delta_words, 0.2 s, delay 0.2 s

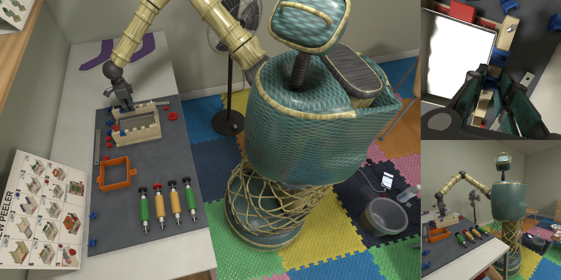R -459 910 894, 1 100 -1, -23 1 97, 23. Base. Camera 1012, -3 81 59, 100 4 0

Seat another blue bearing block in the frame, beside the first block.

R down 1 tipaway 0 open 11 B500500500
